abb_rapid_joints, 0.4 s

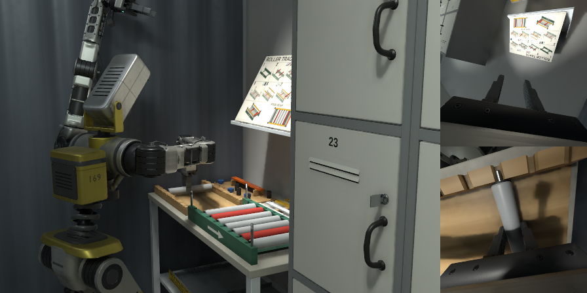R joints 87 -3 -89 57 -93 89 -94, 505 56 31, 0 0 -100, 43 90 0, 31. L joints 168 -6 129 17 111 102 163, 312 43 757, 40 -87 -28, 88 45 -13, 41. Torso joints 356. Camera -980 -1346 551, 76 62 -16, 63 -78 -1
T_ROB_R: MoveAbsJ [86.9,-3.1,-89.0,57.4,-93.2,89.2,-94.2], vmax, fine, tool0;
T_ROB_R: g_MoveTo 31.3;
T_ROB_L: MoveAbsJ [167.5,-6.2,129.2,16.8,111.2,101.8,163.4], vmax, fine, tool0;
T_ROB_L: g_MoveTo 40.7;
Set_torso [355.8];

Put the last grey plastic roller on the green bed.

T_ROB_R: MoveAbsJ [92.2,3.9,-85.7,67.9,-89.7,94.7,-90.7], vmax, fine, tool0;
T_ROB_R: g_MoveTo 0.3;
T_ROB_L: MoveAbsJ [167.5,-6.3,129.2,16.8,111.2,101.8,163.4], vmax, fine, tool0;
